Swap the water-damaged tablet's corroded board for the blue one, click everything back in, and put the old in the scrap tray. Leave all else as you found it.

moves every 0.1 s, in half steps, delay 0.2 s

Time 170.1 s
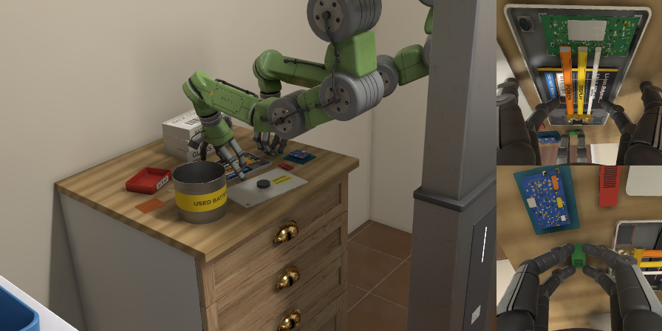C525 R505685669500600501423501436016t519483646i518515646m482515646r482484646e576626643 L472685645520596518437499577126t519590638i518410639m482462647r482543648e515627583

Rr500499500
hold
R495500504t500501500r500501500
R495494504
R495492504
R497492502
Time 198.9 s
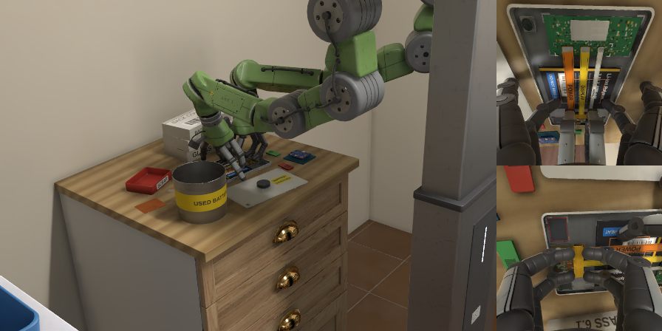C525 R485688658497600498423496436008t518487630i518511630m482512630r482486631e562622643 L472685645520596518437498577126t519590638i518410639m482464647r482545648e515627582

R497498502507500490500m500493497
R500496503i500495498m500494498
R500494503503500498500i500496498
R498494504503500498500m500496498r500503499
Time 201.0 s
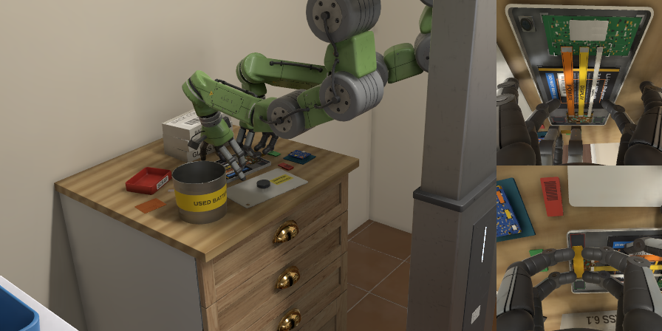C525 R502683655499600501422500437008t518487630i518511630m482511630r482488630e577624639 L472685645520596518437499577126t519590638i518410639m482463647r482545648e515627582

R600504487
R602504486
R600506487498502497500
R599508488
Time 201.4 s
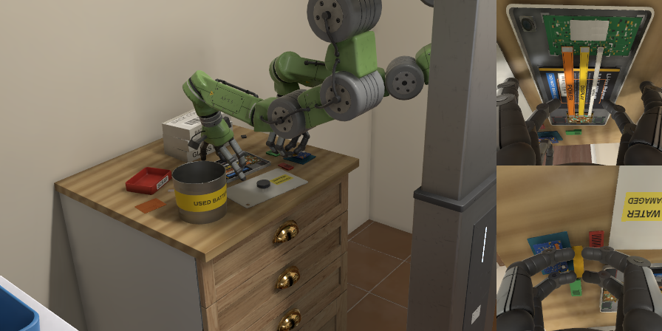C525 R524683652499600500422500437008t518487630i518511630m482511630r482488630e598626635 L472685645520596518437499577126t519590638i518410639m482464647r482545648e515627582

R577518492
R538534497
R508540501
R495528504
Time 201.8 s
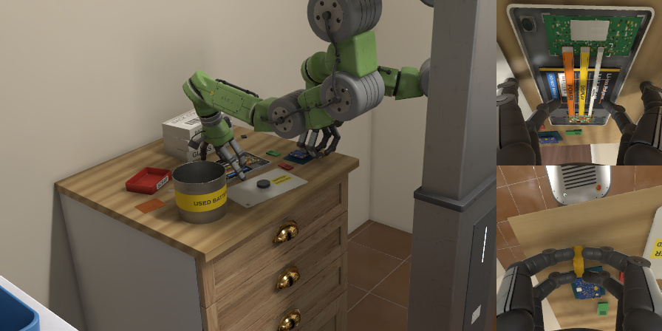C525 R539685649499600500422499438008t518487630i518511630m482511630r482488630e613626631 L472685645520596518436498577126t519590638i518410639m482464647r482546648e515627582

R495514504
hold
hold
hold
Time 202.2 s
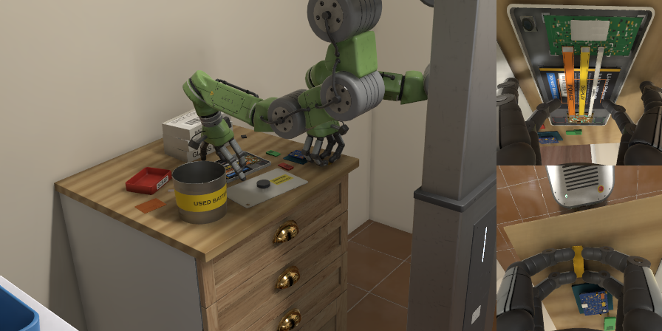C525 R540689649500600500422500438008t518487630i518511630m482511630r482488630e614627631 L472685645520596518437498577126t519590638i518410639m482464647r482546648e515627582

R495504504500500500500t500502499i500498499m500498499r500501500
Rt500501500i500499500m500499500r500501500
Rt500499500i500501500m500501500r500499500
Rt500498500i500502500m500502500r500498500
Rt500497500i500503500m500503500r500497500
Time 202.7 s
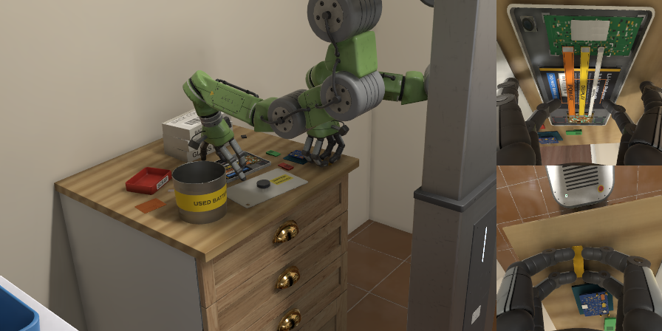C525 R540690649500600500422500438008t518487630i518511630m482511630r482488630e614627631 L472685645520596518437498577126t519590638i518410639m482464647r482546648e515627582

Rt500496500i500504500m500504500r500496500
Rt500490500i500510500m500509500r500490500
Rt500485500i500513500m500512500r500485500
Rt500485500m500511500r500484500
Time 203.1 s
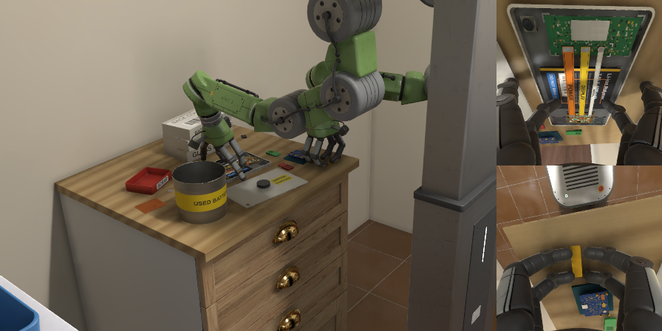C525 R540690649500600500422500438017t518482630i518515630m482515630r482484630e614627631 L472685645520596518437498577126t519590638i518410639m482464647r482546648e515627582

Rt501489500r500488499
Rt501491500r500496500
Rt500501500r500502500
Rt500501502r500504501
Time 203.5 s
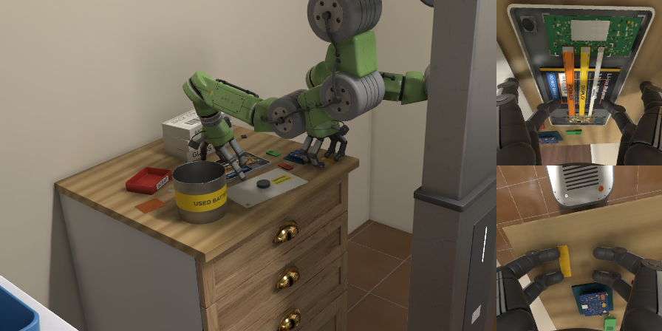C525 R540690649500600500422500438044t519466630i518526630m482526630r482468630e614627631 L472685645520596518437498577126t519590638i518410639m482464647r482546648e515627582

Rt500501502r500504500
Rt500509498i500487495m500487495r500512496
Rt500520491i500472484m500472484r500527485
Rt500529483i500463472m500463472r500536473
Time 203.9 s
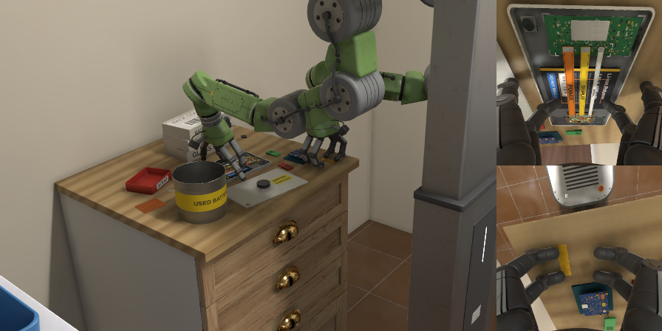C525 R540689649500600500422500438040t519468631i518525630m482525630r482474630e614627631 L472685645520596518437498577126t519590638i518410639m482464647r482546648e515627582

Rt500498502i500511505m500511505r500492505
Rr500482511
hold
hold
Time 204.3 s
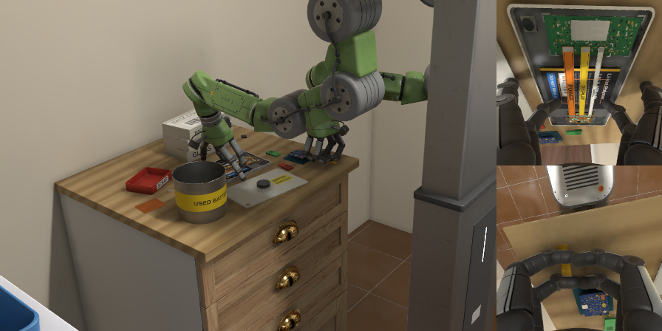C525 R540690649500600500422500438017t518480628i518512625m482515627r482484627e614627631 L472685645520596518437498577126t519590638i518410639m482464647r482546648e515627582

hold
Rt500499501m500501500
Rt500499500
hold
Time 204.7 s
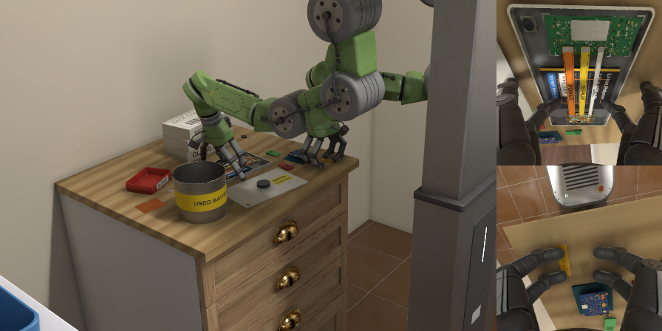C525 R540689649500600500422500438037t519474631i518526631m482526631r482474631e614627631 L472685645520596518437498577126t519590638i518410639m482464647r482546648e515627582

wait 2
Rt500501500
R495498504
R495492504
R495474504
R494452502
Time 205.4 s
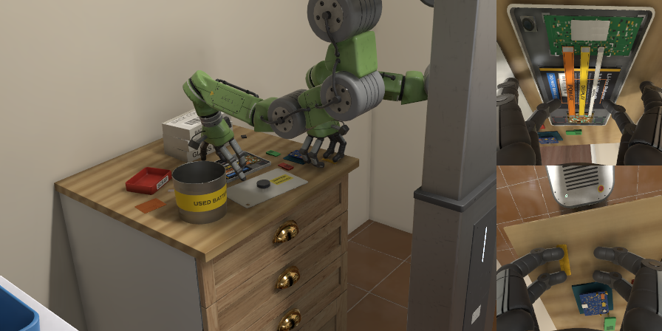C525 R540688649500600500422500438036t519474631i518526631m482526631r482474631e614627631 L472685645520596518437498577126t519590638i518410639m482464647r482546648e515627582

R495450504
R495472504
hold
hold
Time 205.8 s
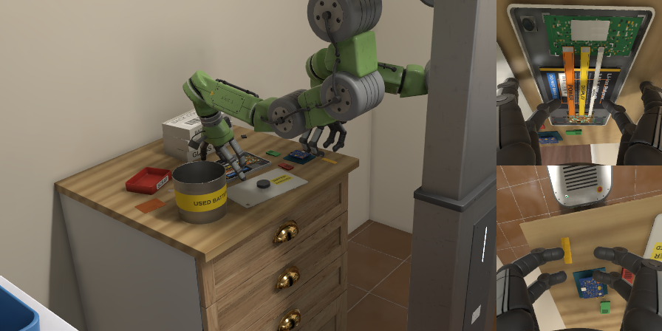C525 R540680649500600500422500438036t519474631i518526631m482526631r482474631e614624631 L472685645520596518436498577126t519590638i518410639m482464647r482546648e515627582

hold
hold
R475504504500486500500t500505500i500495500m500495500r500505500 L505530496
R457506502501470502500 L505518496
R447506503502462503500i500495500m500495500r500505500 L503506498
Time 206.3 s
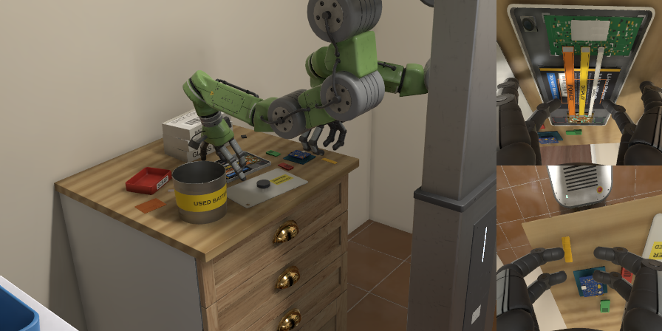C525 R537680649500600500426500433033t519476631i518525631m482524631r482476631e612624631 L472685645520596518437499577126t519590638i518410639m482466647r482547649e515627582

R450506500501464504500t500502500i500495500m500495500r500505500 L498496497m500490498r500492497
R453504498501464504500t500502500i500495500m500495500r500505500 L484498489m500485496
R455502496501464504500t500502500i500495500m500495500 L472502483m500487495
R456504495501462504500t500503500m500497500r500503500 L479508486m500494498
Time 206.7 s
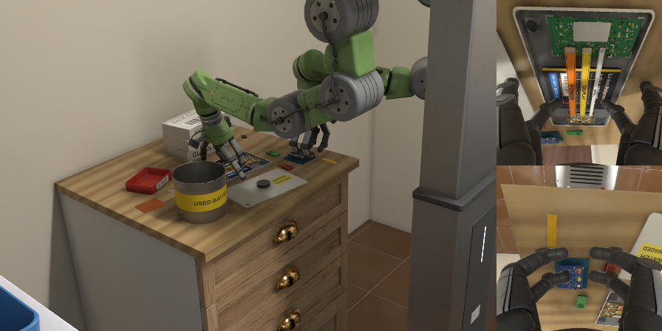C525 R527682650498600500446499416023t519480631i518519631m482518631r482482631e605626633 L470685644520597516436500577126t519590638i518410639m482458646r482540646e516626582

R455504496501462504500t500504500 L492510493m500502501
R454504499501464504500t500505497i500491495m500491495r500510495 L502514499m500504502
R454504499502464503500t500501500i500499500m500499500r500501500 L503518498m500506503
R454506499502464503500i500501501m500501501r500499501 L503524498m500510504
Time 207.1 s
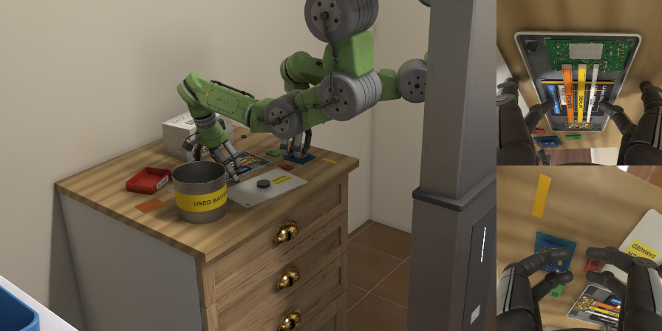C525 R518682649495600500467498406016t519484630i518515630m482515630r482485630e596628635 L468685643519597517437499577126t519590638i518410639m482455645r482539645e514627582

R452506499501464504500t500499501 L502528499m500512505
R453506501502464506500 L503530498m500511505
R453504501504464505500i500501500m500501500 Lm500512505
R450506500505464504500 Lm500514504
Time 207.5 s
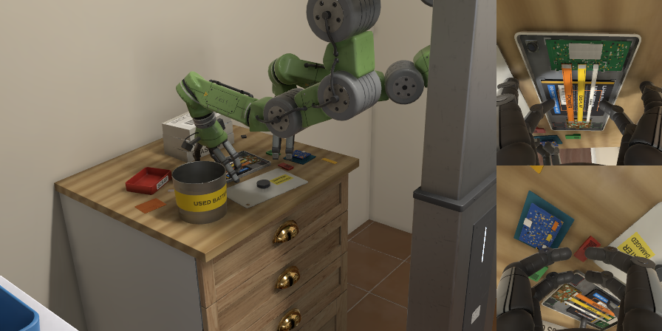C525 R508683649492600500496500400016t519484630i518516631m482516631r482484631e588629636 L468685643521596516437501577126t519590638i518410639m482455647r482539646e513626583

R450506500505464504500 Lm500517502
R450506500504464505500 Lm500520500
R453504501502464503500 Lm500523498
R451504502502464503500 Lm500523497
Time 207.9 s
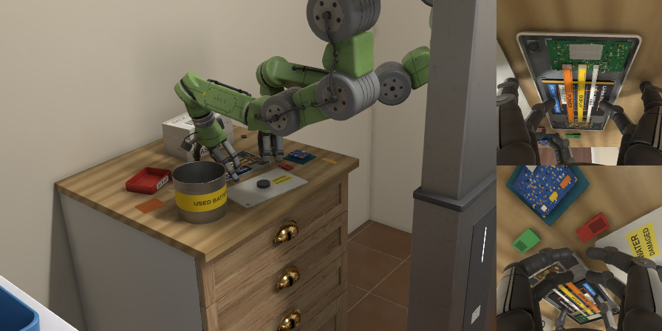C525 R499684649490600501519503402016t519484630i518516631m482516631r482484631e580629637 L468685642522596515437502577126t519590638i518410639m482456648r482540646e512625583

R450506500505464504500 Lm500523497
R450506500505464504500 Lm500523497
R451506502504464505500 Lm500525496
R450506503504464505500
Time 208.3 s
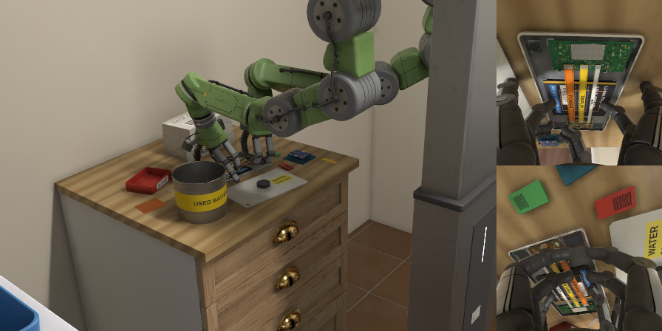C525 R490685648488599501544506410016t519484630i518516631m482516631r482484631e572628637 L468685642521596516436501577126t519590638i518410639m482457646r482541645e513626583

R452506503502466503500 Lm500524497
R468502501502478503500
R488502501501492502500
hold
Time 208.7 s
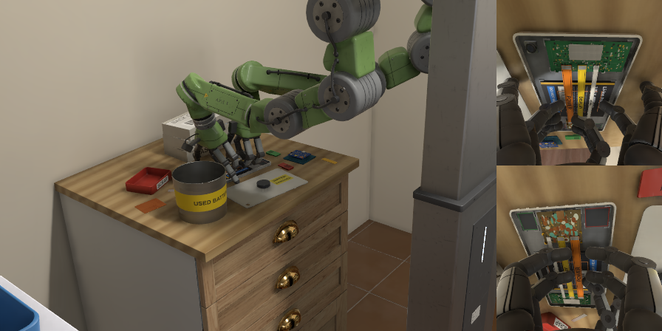C525 R481685648486599500562509422016t519484630i518516631m482516631r482484631e566627638 L468686643519596518437498577126t519590638i518410639m482473643r482539644e514627582

L505526496496500501500
Lm500483504
Li500501500m500477503
Li500502500m500473502
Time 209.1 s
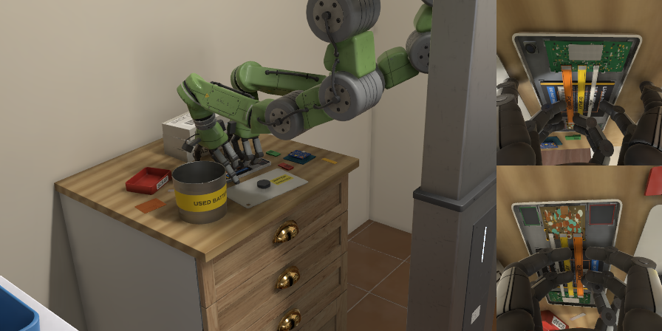C525 R481686648486599500563509423016t519484630i518516631m482516631r482484631e566627638 L468686643519596519437498577126t519590638i518410639m482473643r482539644e514627582

R500500500 Li500501499m500473501
Li500499500m500473501
Lm500473500
hold
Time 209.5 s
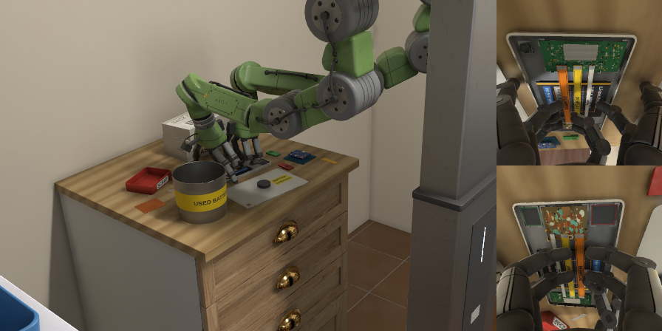C525 R481686649486599500563509423016t519484630i518516631m482516631r482484631e566627638 L467686644519596519437498577126t519590638i518411639m482466642r482534644e514627582

hold
R503502498
R505506496500498500500
R503508498
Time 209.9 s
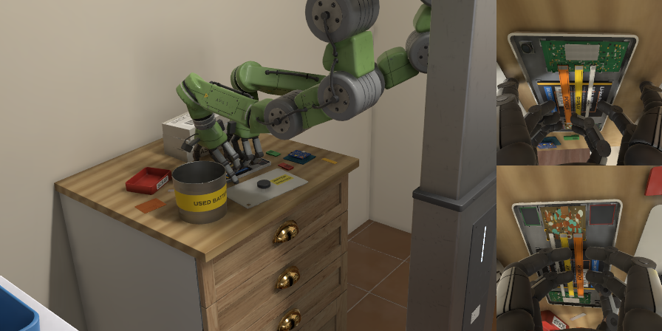C525 R481686648486599500563509423016t519484630i518516631m482516631r482484631e566627638 L467686643519596519437497577126t519590638i518410639m482456641r482536644e514627582

R502508499
R500508500
R500508500
R500508500
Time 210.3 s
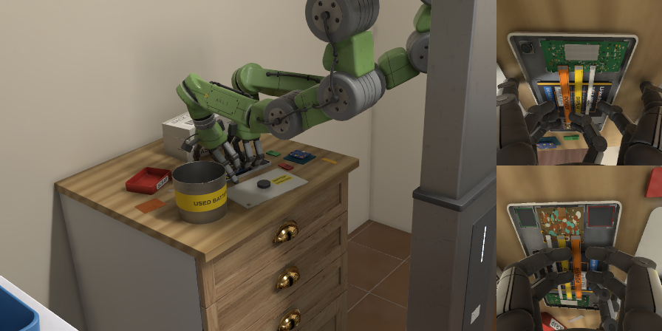C525 R482687648486599500563509423016t519484630i518516631m482516631r482484631e567628638 L467686643519596519437497577126t519590638i518410639m482455641r482536644e514627582

R500506500
hold
R502504499t500500501
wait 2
Rt500504501i500495500m500495500r500505500
hold
Rt500504501m500495500r500505500
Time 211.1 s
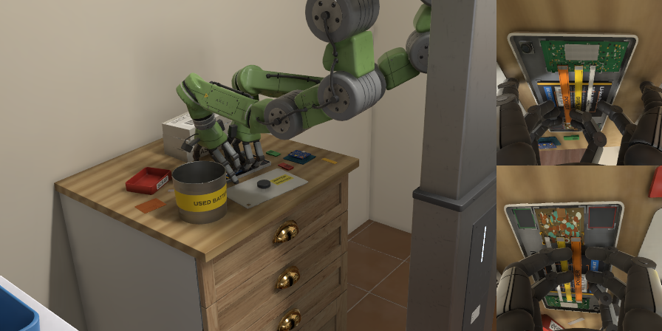C525 R481688648485599500563509423015t519485630i518515630m482516631r482485631e567628638 L467686643519596519437497577126t519590638i518410639m482455641r482536644e514627582

Rt500499500i500495500m500495500r500505500
Ri500495500m500495500r500505500
Rt500498500i500495500m500495500r500505500
Ri500498500m500495500r500505500
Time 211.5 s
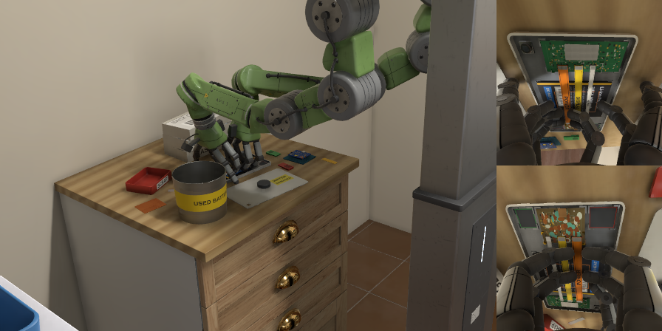C525 R481688648485599500563510423008t519486630i518510630m482510631r482490631e567628638 L467686643519596519437497577126t519590638i518410639m482455641r482536644e514627582

Rt500502500i500498499m500498499r500502498
Rt500504499i500497498m500497497r500503497
hold
Rt500504499i500495498m500496498r500504498
hold
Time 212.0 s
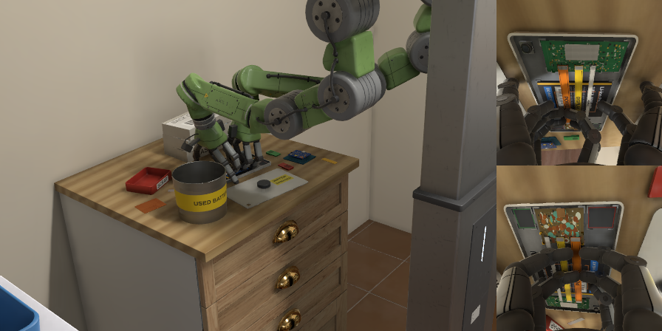C525 R481688648485599500563510423006t519486630i518508631m482506630r482494630e567628638 L467686643519596519437497577126t519590638i518410639m482454641r482536644e514627582

Rt500504499
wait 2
R502504499496500495500t500506498i500493497m500495497r500506497
R502502499494500489500i500493496
R499502498494502485500t500506497m500494496r500507496
R500500497495502486500t500507496i500492495m500493496r500507496
R502496499496500491500i500491494r500508495
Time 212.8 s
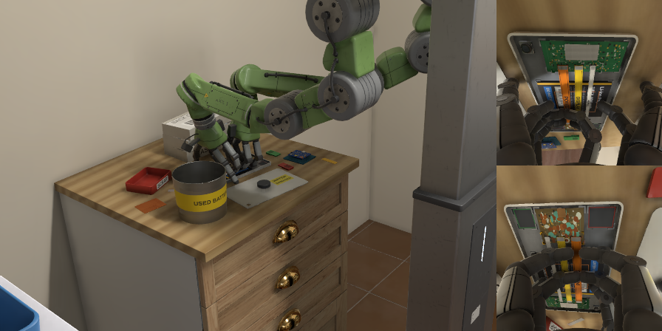C525 R482688648490599498564505423006t519486631i518508631m482506630r482494630e563626639 L467686643519596519437497577126t519590638i518410639m482454641r482536644e514627582

R503492498i500490494m500492495
R503488498
R499486498t500503498i500495497m500496498r500504498
R498484501
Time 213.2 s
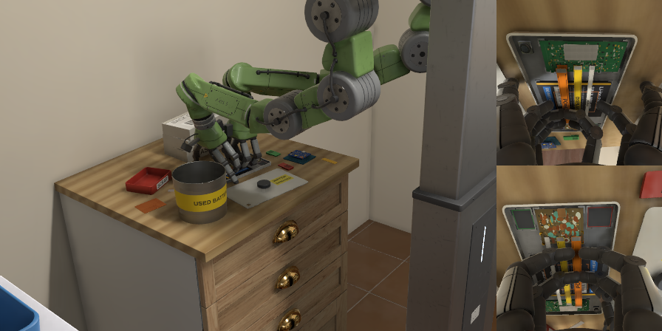C525 R482687648496600496564500423004t519487630i518507631m482506630r482494630e561624639 L467686644519596519437498577126t519590638i518410639m482454641r482535644e514627582

R498482501
R500488500
hold
hold
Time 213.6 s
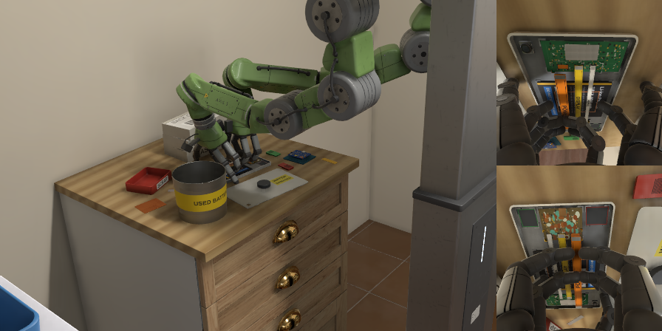C525 R482684648495600496564500423004t519487630i518507631m482506630r482494630e561623639 L467686643519596519437498577126t519590638i518410639m482453641r482536644e514627582

hold
hold
hold
R502498499
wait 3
